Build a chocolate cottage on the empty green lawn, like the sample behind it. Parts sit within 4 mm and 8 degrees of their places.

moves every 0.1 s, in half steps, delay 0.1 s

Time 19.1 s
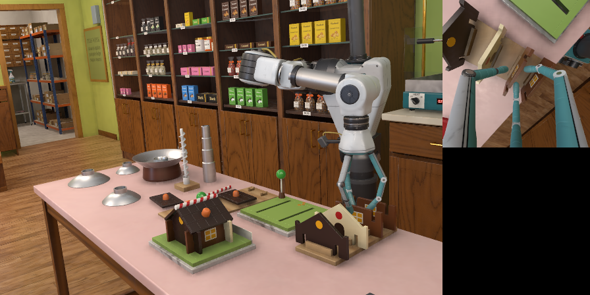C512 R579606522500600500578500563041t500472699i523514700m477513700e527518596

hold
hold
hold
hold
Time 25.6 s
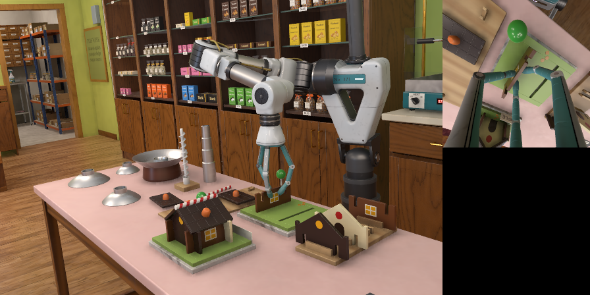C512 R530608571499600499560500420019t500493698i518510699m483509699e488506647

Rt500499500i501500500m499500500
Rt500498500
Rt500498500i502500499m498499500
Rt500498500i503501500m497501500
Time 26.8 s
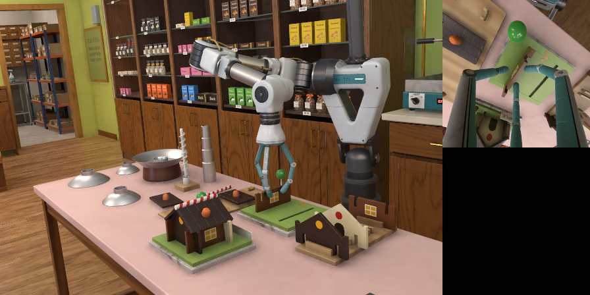C512 R531606571499600499560500420042t500473699i524514699m476514700e488506648

R552426468500536500500e530456465
R579448449500554500500e547456431
R598472436501568498500e558464409
R608492429501576498500e565474399
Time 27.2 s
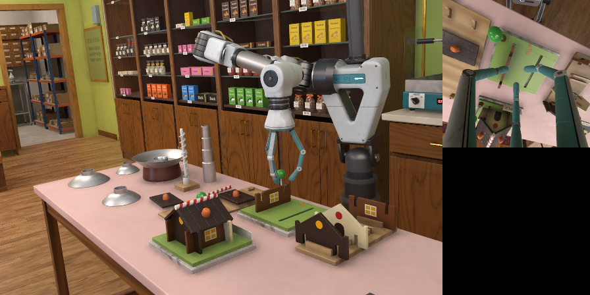C512 R539596566498600499541499409041t500473699i524513699m476513700e492499643

R611498428501580498500
R613500428498580499500
R613498428498580499500
R613500428498580499500e587488410
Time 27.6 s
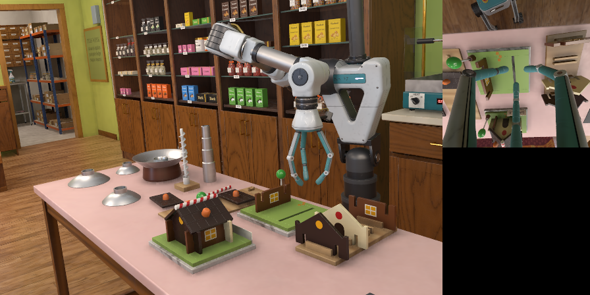C512 R557596554499600500498500400041t500473699i524513699m476513700e504495626

R613500428499580497500e590492415
R611500428499580497500e597492419
R611500428499580497500e599496424
R610500430498580499500
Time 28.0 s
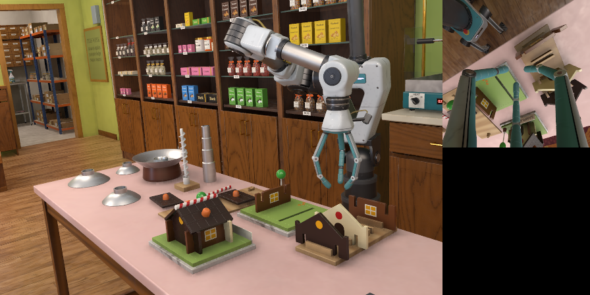C512 R575596542499600500454500411041t500473699i524513699m476513700e519493611

R599504437498572499500
R573518456498552499500
R544528474500530500500
R518524489500514500500
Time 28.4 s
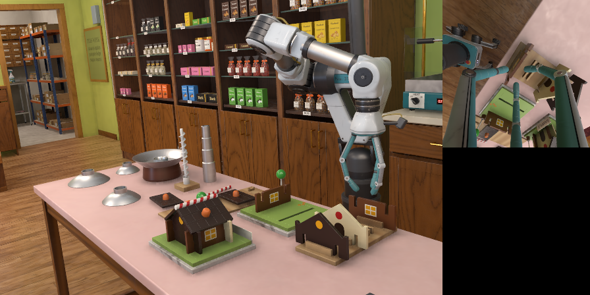C512 R590598532499600500425500434041t500473699i524513699m476513700e535493600

hold
hold
hold
R504516501
R504532501498500499500
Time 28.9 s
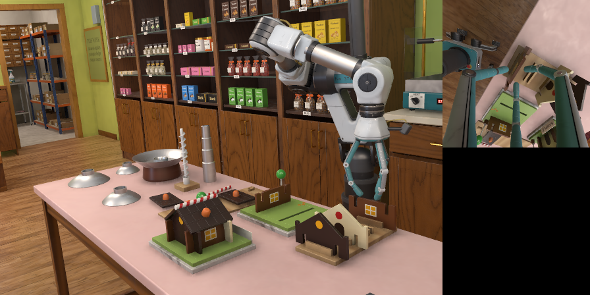C512 R591600531499600500422500437041t500473699i524513699m476513700e537495598

R506546502e501522490
R504544499e504522489
R504532499e505516491
Re504508495
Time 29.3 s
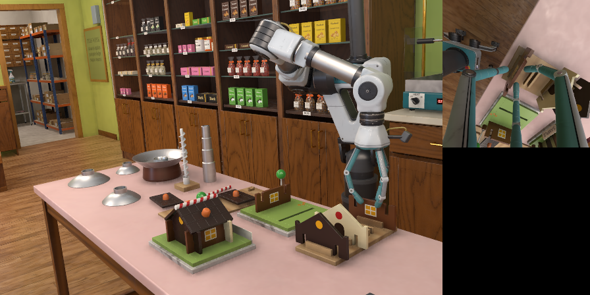C512 R591606531500600500422500437041t500473699i524513699m476513700e538498597

R502504501
hold
hold
hold
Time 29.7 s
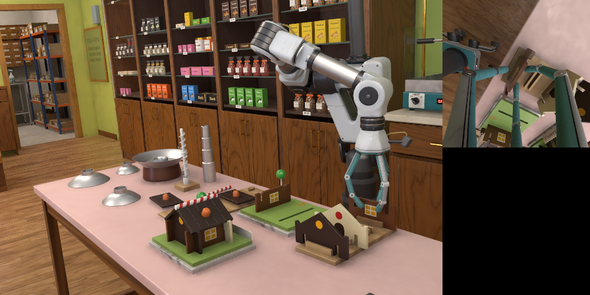C512 R591609531500600500422500437041t500473699i524513699m476513700e538499596

Rt500503501i495497500m505497500
Rt500506500
Rt500507499i495497500m505497500
Rt500508499
Rt500507499
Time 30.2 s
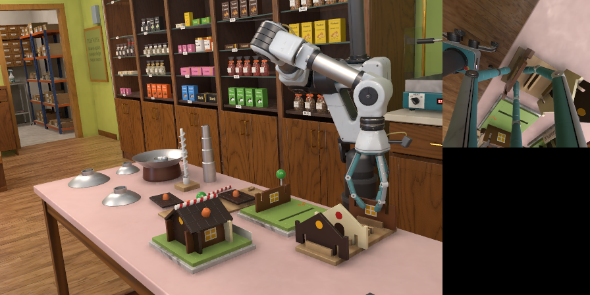C512 R591609531500600500422500437030t500479699i519511699m481511700e538499596

Rt500506499
Rt500506499
Rt500506499
Rt500506499
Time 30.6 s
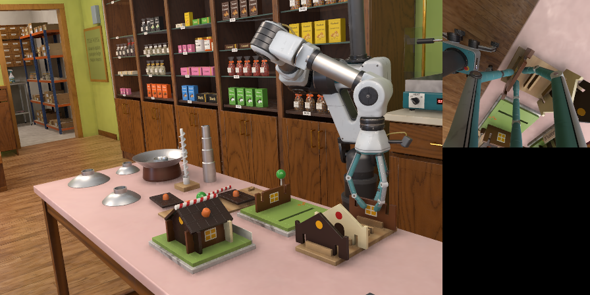C512 R591609531500600500422500437023t500488698i517510699m482510700e538499596

Rt500506499
Ri500500501
Rt500504500i500499501m501499500
Ri499497501m501497500
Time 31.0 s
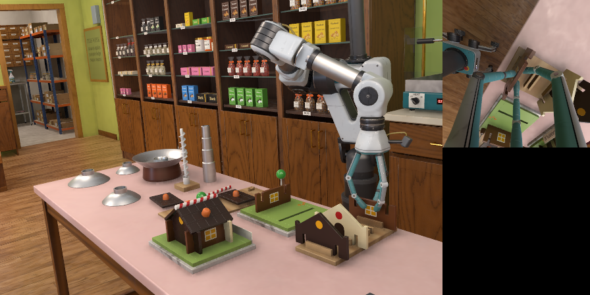C512 R591609531500600499422500437020t500493697i518511700m482511700e538499596

Ri499496500m501496499
R502486501i499495499m501495499
R502464501i499495498m502494498
R489450507501488498500
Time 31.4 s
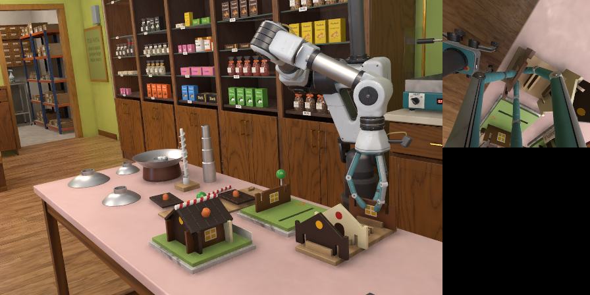C512 R591608531500600500422500437019t500493698i517510700m483510700e538498597

R468452515501470498500
R448466526501452496500
R434480530501440496500e432506535
R432488531501436496500
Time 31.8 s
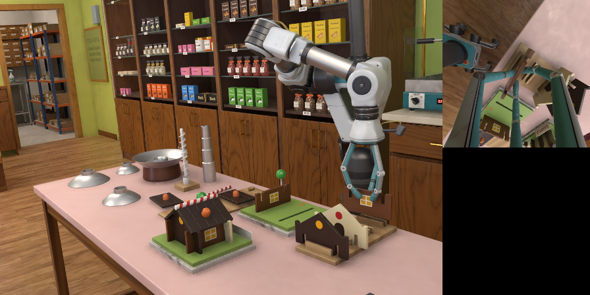C512 R587601533501600500431500428019t500492699i517509699m483509699e533496600

R432492531501436496500
R432494531501436496500
R432496531501436496500
R432496531501436496500e439520542
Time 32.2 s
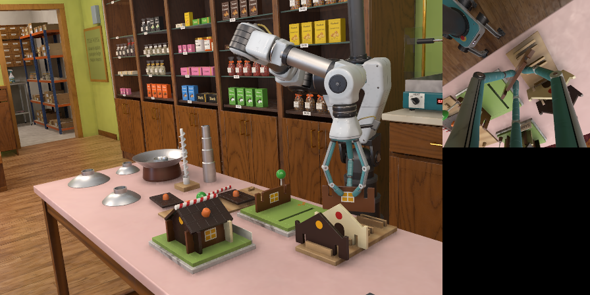C512 R576600538503600501461502408019t500492699i517509699m483509699e521498607

R432494531499436496500e442516545
R432494531499434497500
R433496532497434495500
R432496531497434495500
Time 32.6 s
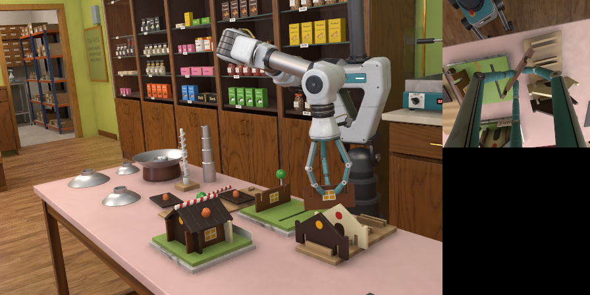C512 R564600543505600502497502400019t500492699i517509699m483509699e511501614

R432496531497436495500
R432494531499436496500
R434496530499436496500e457520545
R444504526499444497500
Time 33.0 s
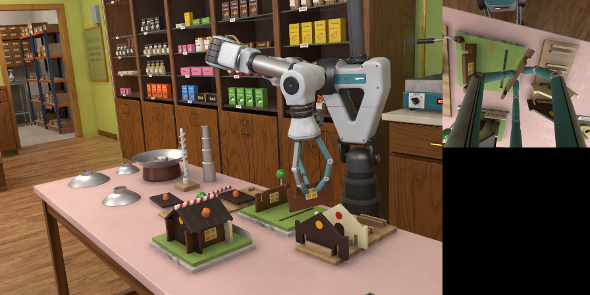C512 R553599548508600503533500406019t500492699i517509699m483509699e501505623

R460522519499462497500
R480530510500478500500
R492524504
hold
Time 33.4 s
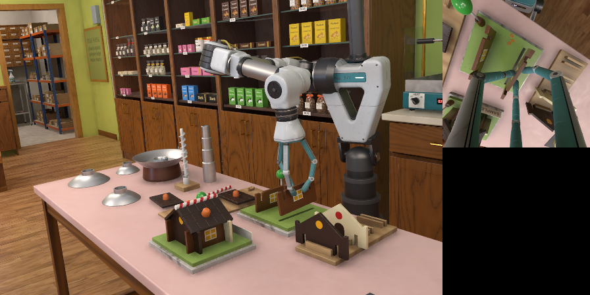C512 R545602552509600504556499417019t500492699i517509699m483509699e497509628

hold
hold
hold
R505500497505498504500
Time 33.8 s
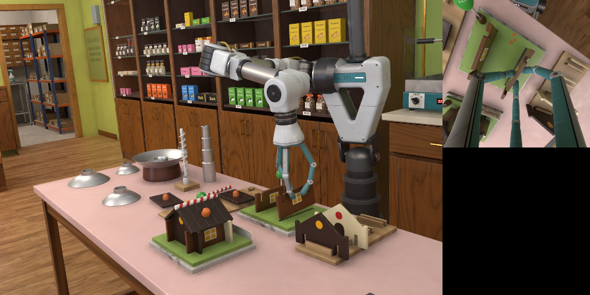C512 R544603552508600505557499418019t500492699i517509699m483509699e497510627

R508504496512494508500
R508510496512494508500
R506512495
R501510498
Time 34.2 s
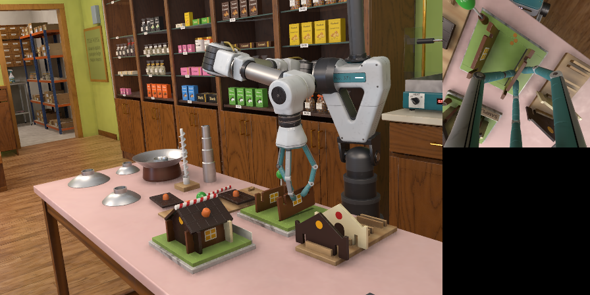C512 R545605551505599510560505420019t500492699i517509699m483509699e499510623

R496504499
R497502497
R501500498499500502500
R508504502493500508500
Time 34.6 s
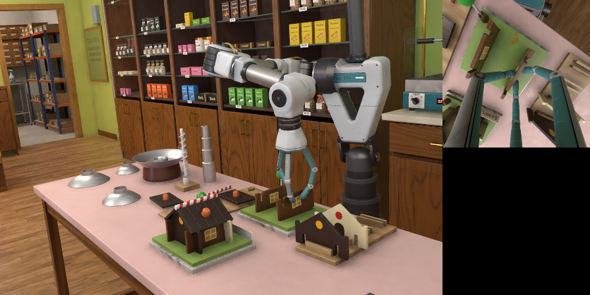C512 R544606551504599511560506420019t500492699i517509699m483509699e500511622

R512506508489500513500
R514508509489500513500e504488499
R510508507e504488499
R508508502496500505500e503498497
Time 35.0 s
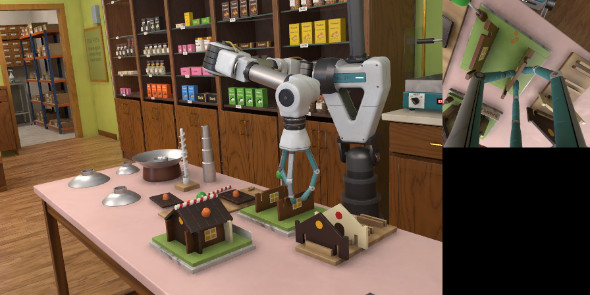C512 R545607552498600506559506420019t500492699i517509699m483509699e500509623

Re500500500
hold
hold
hold
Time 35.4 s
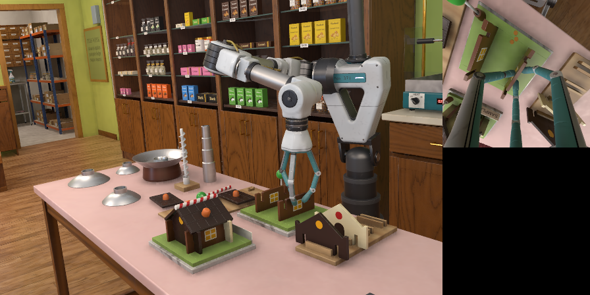C512 R545608552497600505559506420019t500492699i517509699m483509699e501508622

hold
Rt500502499i500501500m500501500
Rt500499500i499500500m499500500
Ri501500500m499500500
Rt500498500i502500500m498500500
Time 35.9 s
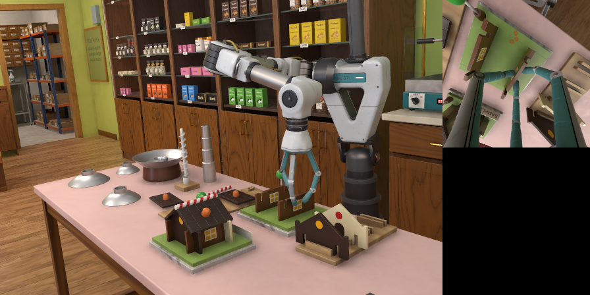C512 R545608552497600505559506420020t500491699i517510700m482510699e501508622

Rt500498500i503501500m498501500
Rt500497500i503501500m497501500
Rt500487500i507504500m493504500
Rt500485500i507504500m493505500
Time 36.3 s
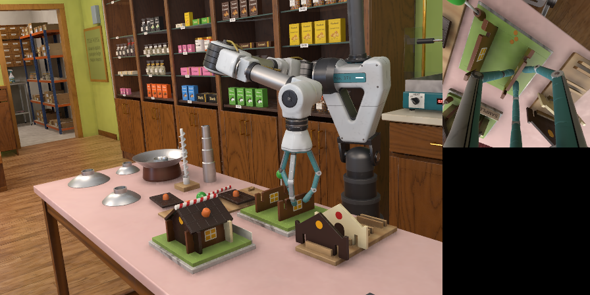C512 R545608552497600505559506420027t500487699i521511700m479511699e501508622

Ri504503500m496503500
Rt500496501i499500500m500501500
R502486501m502499500
R504464501m502499500
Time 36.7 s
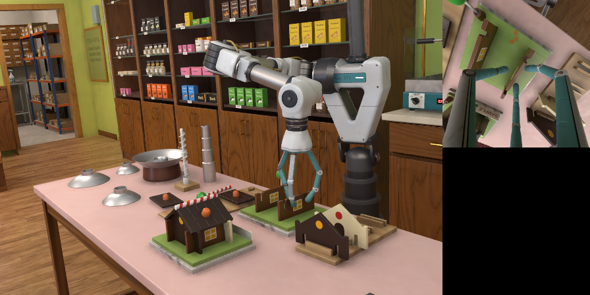C512 R545608552497600505559506420044t500473699i525514700m474515699e501508622

R507446490500488500500
R518442470501466498500
R526452450501446496500
R532464437501430496500e533508456
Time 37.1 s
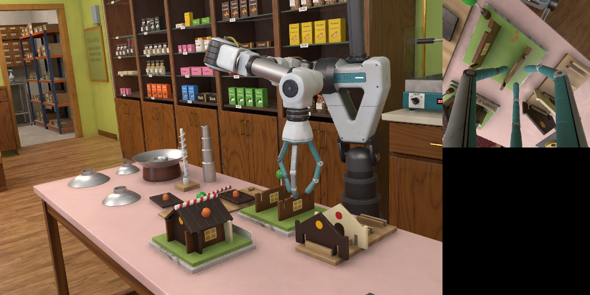C512 R546601549497600504567505426042t500473700i524514700m476514699e501506622

R536474432499424496500e536514453
R535478429499420496500e538516451
R535478427499420496500e541520450
R537482428499420496500e543522451
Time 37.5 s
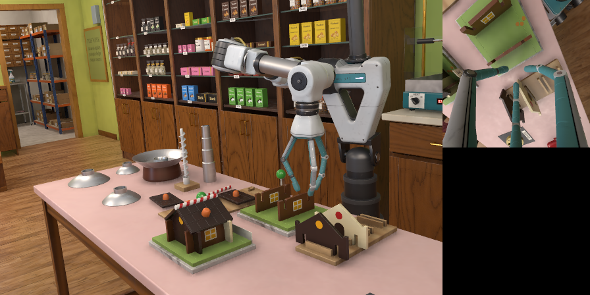C512 R551596538498600504592503461042t500473700i524514700m476514699e507507615

R537482428497420495500
R537482428497420497500
R537480428497420497500
R535480427496420499500e557520451
